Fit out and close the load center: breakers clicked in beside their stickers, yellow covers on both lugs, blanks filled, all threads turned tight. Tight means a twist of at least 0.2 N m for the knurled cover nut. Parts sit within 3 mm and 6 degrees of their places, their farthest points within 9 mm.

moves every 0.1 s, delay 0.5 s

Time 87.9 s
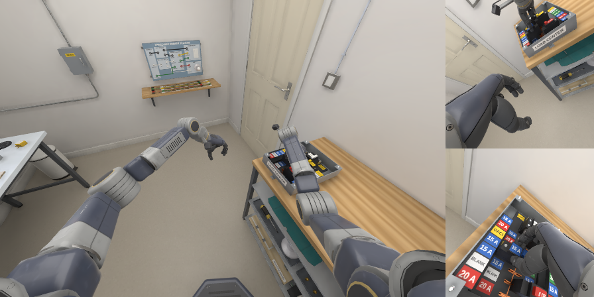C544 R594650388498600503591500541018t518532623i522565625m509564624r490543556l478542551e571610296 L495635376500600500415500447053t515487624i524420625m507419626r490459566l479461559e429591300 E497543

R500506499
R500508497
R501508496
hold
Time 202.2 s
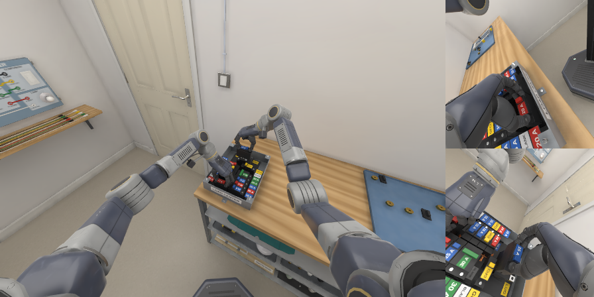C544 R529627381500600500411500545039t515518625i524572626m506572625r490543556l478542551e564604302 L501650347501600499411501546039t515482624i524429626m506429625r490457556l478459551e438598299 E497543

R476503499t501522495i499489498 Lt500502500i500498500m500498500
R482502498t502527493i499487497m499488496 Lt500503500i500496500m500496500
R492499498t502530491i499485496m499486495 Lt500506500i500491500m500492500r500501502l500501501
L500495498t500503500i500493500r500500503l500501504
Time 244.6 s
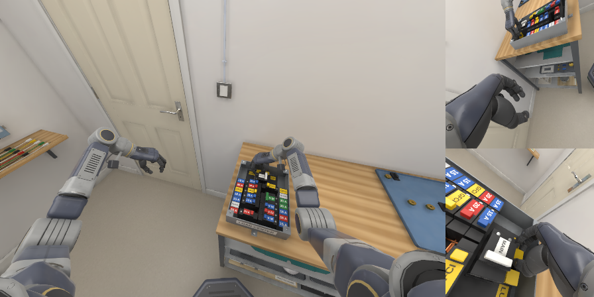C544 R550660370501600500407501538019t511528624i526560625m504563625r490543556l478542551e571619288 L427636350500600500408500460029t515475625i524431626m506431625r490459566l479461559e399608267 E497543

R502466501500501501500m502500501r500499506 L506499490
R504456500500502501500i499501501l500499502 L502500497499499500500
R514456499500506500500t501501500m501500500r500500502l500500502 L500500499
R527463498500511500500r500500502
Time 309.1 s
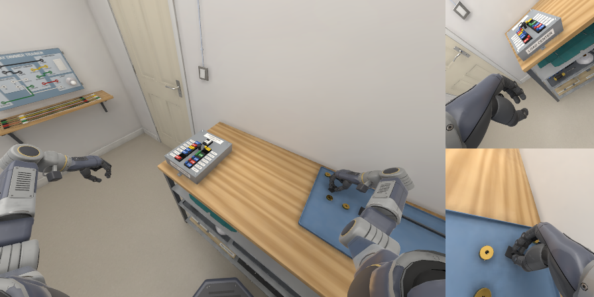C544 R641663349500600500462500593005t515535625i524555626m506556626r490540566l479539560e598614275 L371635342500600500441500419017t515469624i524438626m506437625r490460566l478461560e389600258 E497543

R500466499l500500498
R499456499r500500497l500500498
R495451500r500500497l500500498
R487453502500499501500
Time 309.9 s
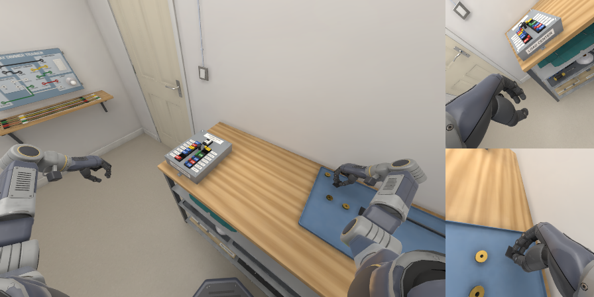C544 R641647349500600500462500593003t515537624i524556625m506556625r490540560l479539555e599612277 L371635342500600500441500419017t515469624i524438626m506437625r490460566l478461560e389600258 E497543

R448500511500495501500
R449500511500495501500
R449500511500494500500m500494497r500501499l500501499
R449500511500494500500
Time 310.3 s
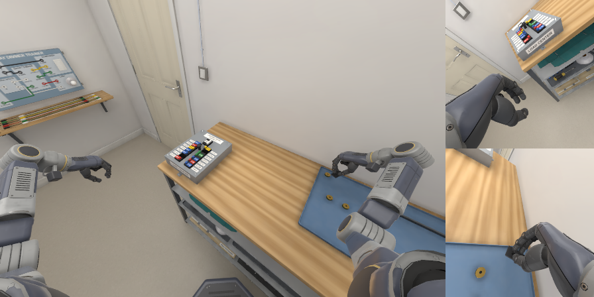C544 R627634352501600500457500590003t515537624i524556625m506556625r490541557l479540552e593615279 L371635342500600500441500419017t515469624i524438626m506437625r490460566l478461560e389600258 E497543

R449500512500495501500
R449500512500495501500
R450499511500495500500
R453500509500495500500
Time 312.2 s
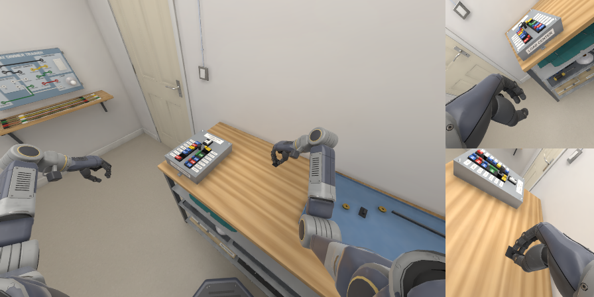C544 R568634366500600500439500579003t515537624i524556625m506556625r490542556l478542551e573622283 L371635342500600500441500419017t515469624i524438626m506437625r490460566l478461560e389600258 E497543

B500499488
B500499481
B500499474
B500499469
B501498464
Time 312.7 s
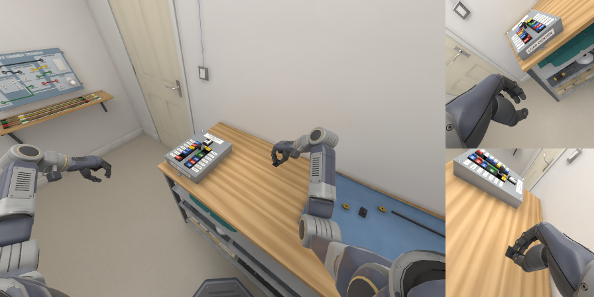C544 R568634366500600500439500579003t515537624i524556625m506556625r490542556l478542551e573622282 L371635342500600500441500419017t515469624i524438626m506437625r490460566l478461560e389600258 E497543

B501498458
B500497452
B500497447
B500497442
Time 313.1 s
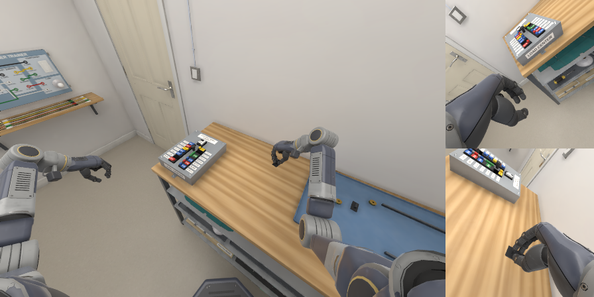C544 R568634366500600500439500579003t515537624i524556625m506556625r490542556l478542551e574622282 L371635342500600500441500419017t515469624i524438626m506437625r490460566l478461560e390600259 E497543

B501497438
B501497434
B500497430
B500497426
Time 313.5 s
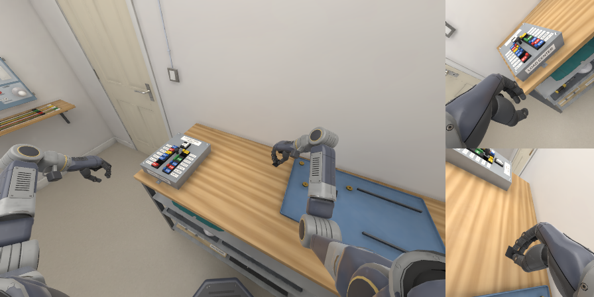C544 R568634366500600500439500579003t515537624i524556625m506556625r490542556l478542551e575622281 L372636342500600500441500419017t515469624i524438626m506437625r490460566l478461560e390600260 E497543

B501496424
B501496421
B500496419
B500496417
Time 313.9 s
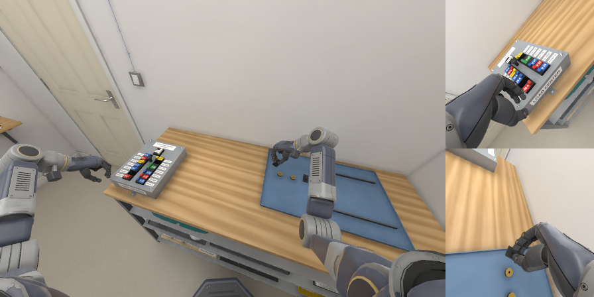C544 R568634366500600500439500579003t515537624i524556625m506556625r490542556l478542551e575622281 L371636342500600500441500419017t515469624i524438626m506437625r490460566l478461560e390600261 E497543

B500496416
B501496416
B501496416
B501496415
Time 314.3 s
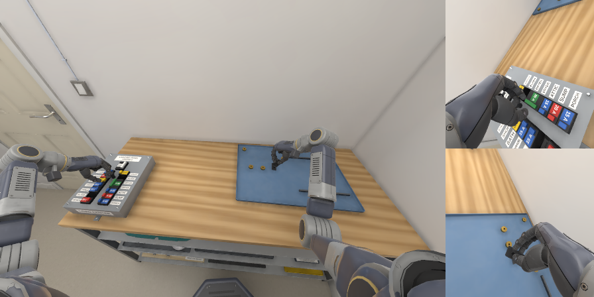C544 R568634366500600500439500579003t515537624i524556625m506556625r490542556l478542551e575622280 L371636342500600500441500419017t515469624i524438626m506437625r490460566l478461560e391600261 E497543

B500496416
B500496417
B500496419
B501496421
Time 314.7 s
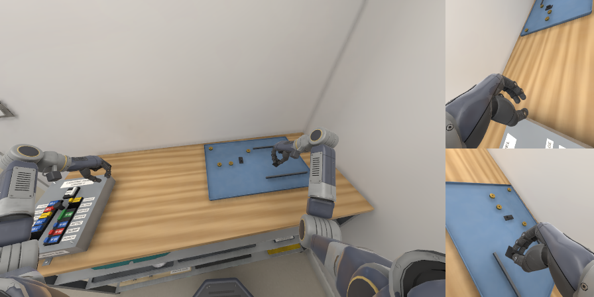C544 R568634366500600501439499579003t515537624i524556625m506556625r490542556l478542551e575622280 L371635342500600500441500419017t515469624i524438626m506437625r490460566l478461560e391600261 E497543

B501497424
B500497426
B500497429
B501496433
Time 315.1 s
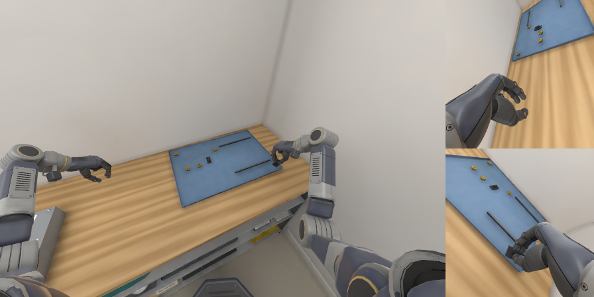C544 R568634365500600500439499579003t515537624i524556625m506556625r490542556l478542551e575622280 L371635342500600500441500419017t515469624i524438626m506437625r490460566l478461560e390600261 E497543

B501497438
B500497442
B500497447
B500498452
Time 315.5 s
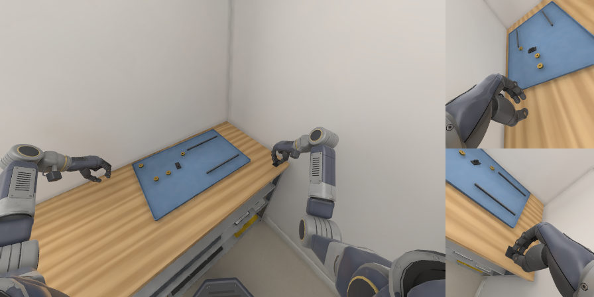C544 R568634365500600500439500579003t515537624i524556625m506556625r490542556l478542551e575622280 L372636342500600500441500419017t515469624i524438626m506437625r490460566l478461560e390600260 E497543

B500498457
B500498463
B501498469
B501499475
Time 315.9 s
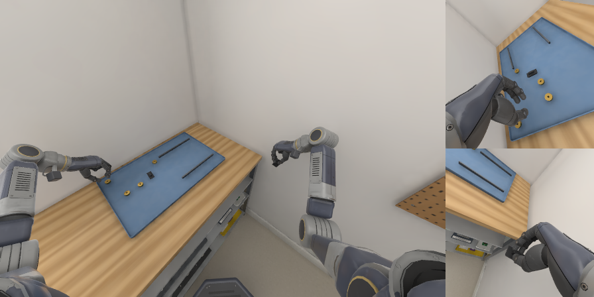C544 R568634365500600500439499579003t515537624i524556625m506556625r490542556l478542551e574622281 L371635342500600500441500419017t515469624i524438626m506437625r490460566l478461560e390600260 E497543

B500499480
B500500486
B500500493
hold
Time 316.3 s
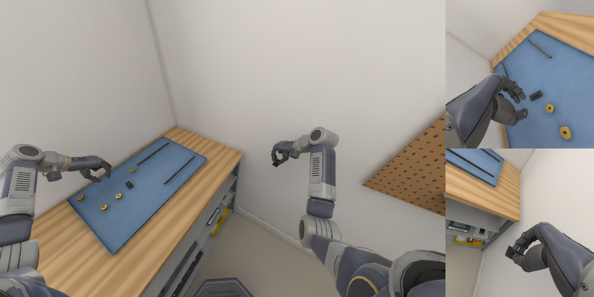C544 R568634366500600501439499579003t515537624i524556625m506556625r490542556l478542551e574622282 L371635342500600500441500419017t515469624i524438626m506437625r490460566l478461560e389600259 E497543

hold
hold
R501500499
hold
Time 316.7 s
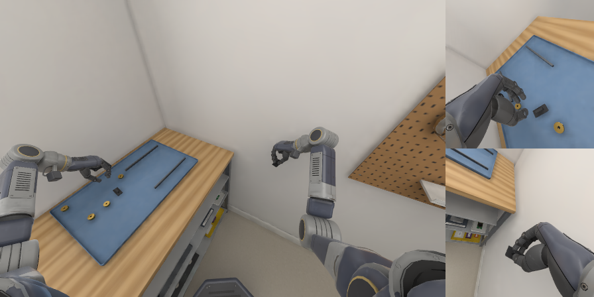C544 R568634366500600501439499579003t515537624i524556625m506556625r490542556l478542551e573622282 L371635342500600500441500419017t515469624i524438626m506437625r490460566l478461560e389600258 E497543

hold
L501509499
L501520499500499500500
L501533499
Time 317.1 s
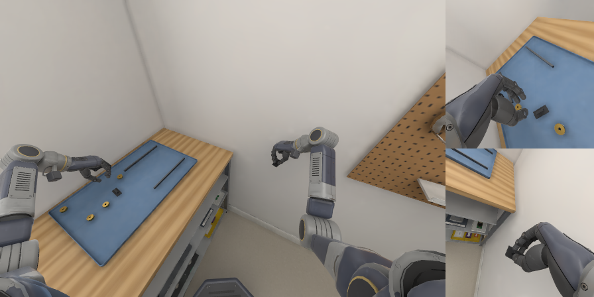C544 R568634366500600500439500579003t515537624i524556625m506556625r490542556l478542551e573622283 L371635342500600500441500419017t515469624i524438626m506437625r490460566l478461560e389600258 E497543

L501540500500499500500
L502543500
L501539499501499501500
L501529499
L501518499
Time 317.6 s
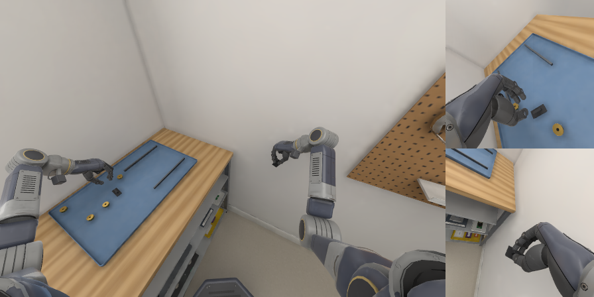C544 R568634366500600500439500579003t515537624i524556625m506556625r490542556l478542551e573622283 L371644342500600500442500419017t515469624i524438626m506437625r490460566l478461560e391603258 E497543

L501508499500500500500
hold
hold
hold
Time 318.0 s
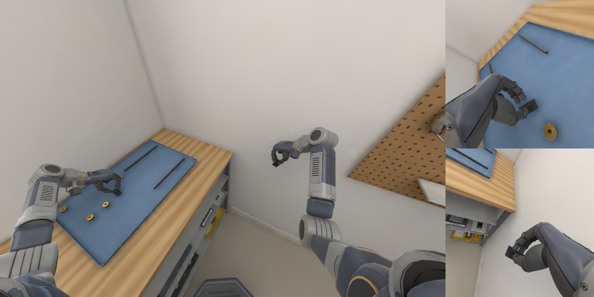C544 R568634366500600500439500579003t515537624i524556625m506556625r490542556l478542551e573622282 L372661342500600500443500418017t515469624i524438626m506437625r490460566l478461560e395608258 E497543

hold
hold
L501498499
hold
hold
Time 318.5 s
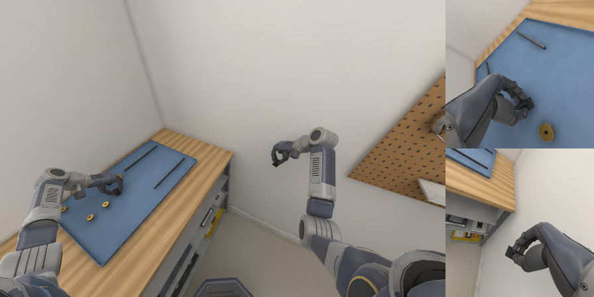C544 R568634366500600500439500579003t515537624i524556625m506556625r490542556l478542551e573622283 L372663342500600500443500418017t515469624i524438626m506437625r490460566l478461560e395609259 E497543

hold
R490499499500504500500t500511496r500501500 Lt500494500i500506500m500505500
R478499500500508500500
R466500501500512500500 L501499499i500506500m500505500
R456500501500516500500 Lt500495500i500506500m500505500
R451499501500518500500 Lt500499500i500506500m500505500
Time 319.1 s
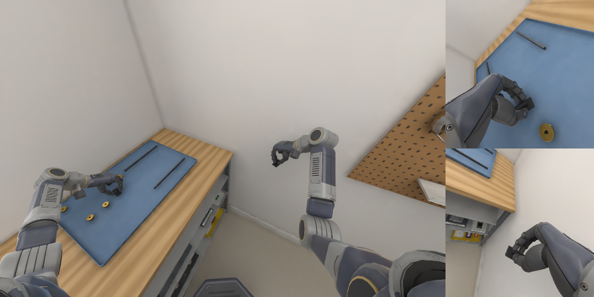C544 R568634366500600500439500579003t515537624i524556625m506556625r490542556l478542551e573622283 L372663342500600500443500418017t515469624i524438626m506437625r490460566l478461560e395609259 E497543

R451499501501519500500 Lt500498499i499502499m500501499
R451500502501519500500 Lt501493497i499503498m500502498r500500499l500500499
R450499502500518500500 L501498498t501486496i498504498m500503498r500500497l501500497
R450499502500518500500 L501490499t502485495i499506498m500505498
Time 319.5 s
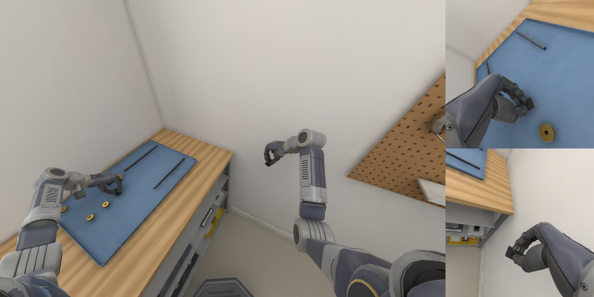C544 R554634366500600500454500589003t514537624i524555625m506556625r490543556l478542551e567625280 L372663342500600500443500418006t515464625i524444626m506443626r490460566l478461560e395609259 E497543

R451499501500519500500 L501480499r500500497l501499497e494494498
R451499501500519501500 L501465499i498508497m500507497r500500497l501499497e491490497
R451499501501519501500 L502454499e490488498
R453500501501518500500 L506449499500497500500t501488496r500500497l500500498e491489497
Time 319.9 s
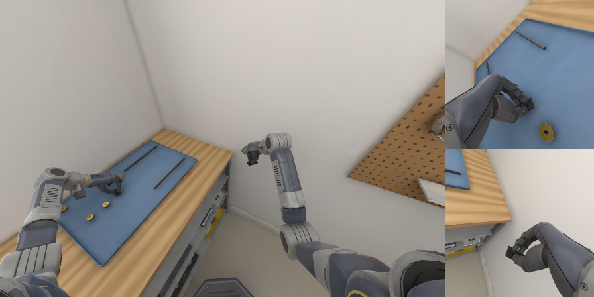C544 R532634367500600500480500598003t514537624i524555625m506556625r490543556l478542551e557626281 L372663342500600500443500418005t515463624i524445626m506443625r490460565l478461559e395609259 E497543

R456500501500517500500 L513452500500493500500r500500497l500500498
R466499501500513501500 L528466501500484500500
R478499500500509501500 L543482502499475500500r500499497l500499498
R490499499 L552492502500470500500
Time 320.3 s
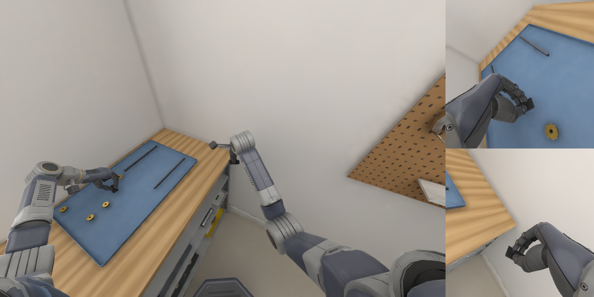C544 R510634368500600501508499600003t514537624i524555625m506556625r490543556l478542551e546622285 L372649342500600500443500418003t515462624i524445626m507443625r490460561l479460555e392605257 E497543

R498499499 L555496503501469500500
L554498503500469499500r500499499l500499499
Rt502511497 L550499503500471499500e517515506
L539499502501477500500
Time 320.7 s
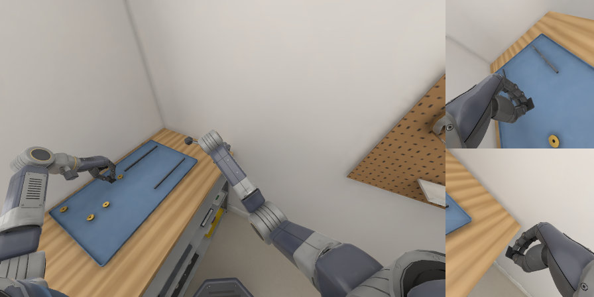C544 R495634369501600500528500596003t514537624i524555625m506556625r490543556l478542551e536616289 L383635343499600499463499407004t515462624i524445626m507444625r490460559l479460553e394609252 E497543

R500499499500501500500 L526498501501483500500r499499499l500500499
L514498500500491499500
hold
hold
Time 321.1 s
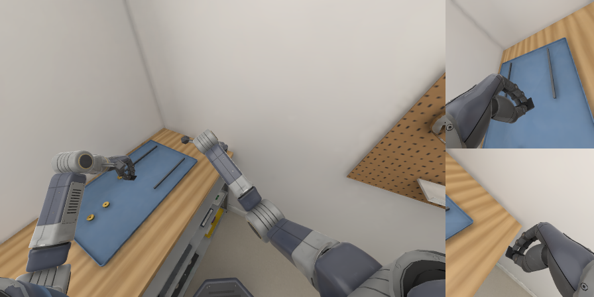C544 R493634369500600500529500596003t514537624i524555625m506556625r490543556l478542551e534615290 L405634345500600500507500400004t515462624i524445626m507444625r490458557l478459552e402619250 E497543

hold
B499501502
B496504509
B491508520
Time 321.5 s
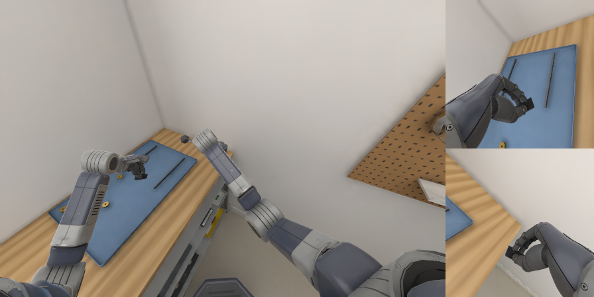C544 R493634369500600500530500596003t515537624i524555625m506556625r490543556l478542551e534615290 L412634345500600500523500403004t515462624i524445626m507444625r490458556l478459551e405621253 E497543

L499499497 B486512531
B481516541
B477519550
B473522558
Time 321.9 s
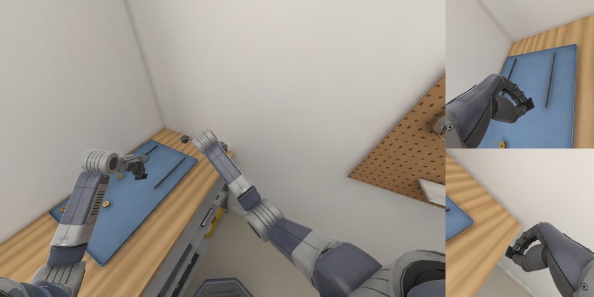C544 R493634369500600500530500596003t515537624i524555625m506556625r490543556l478542551e533615289 L412634345500600500523500403004t515462624i524445626m507444625r490458556l478459551e405621252 E497543

B470524565
B467526570
B465527575
B464528578
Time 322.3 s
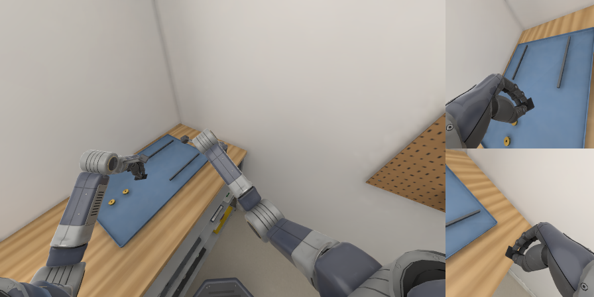C544 R493634368500600500529500596003t515537624i524555625m506556625r490543556l478542551e534615289 L412634345500600500523500403004t515462624i524445626m507444625r490458556l478459551e405621252 E497543

R502499498 B463529579
B463529578
B464528576
B465527574
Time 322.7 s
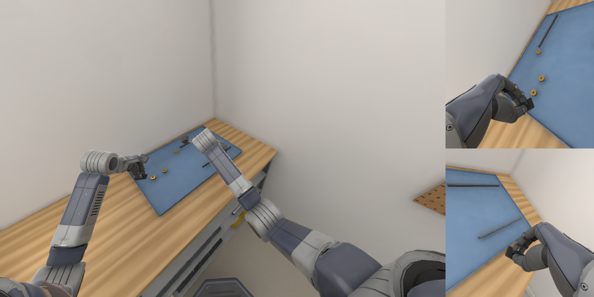C544 R493634368500600500530500596003t515537624i524555625m506556625r490543556l478542551e534615289 L412634345500600500522500403004t515462624i524445626m507444625r490458556l478459551e405621252 E497543

L502499499500500501500 B468525569
B471523563
B474521556
B478518548
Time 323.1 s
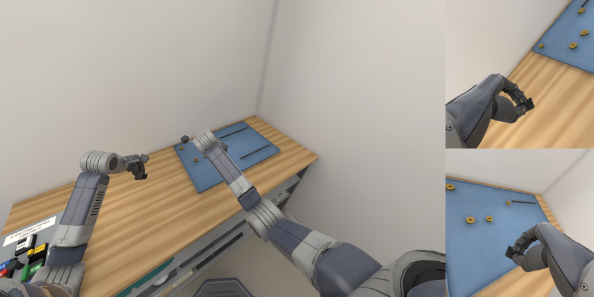C544 R494634369500600500530500596003t515537624i524555625m506556625r490543556l478542551e535615290 L413634345501600500522500403003t515462624i524445626m507444625r490458556l478459551e406621252 E497543

B483515539
B487511529
B492507518
B496503508
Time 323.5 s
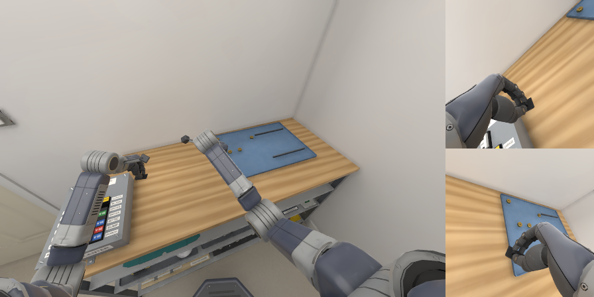C544 R494634369500600500530500596003t515537624i524555625m506556625r490543556l478542551e535615290 L413634345500600500522500403003t515462624i524445626m507444625r490458556l478459551e406621253 E497543

hold
Lt502488496i499507497m499507496
hold
hold
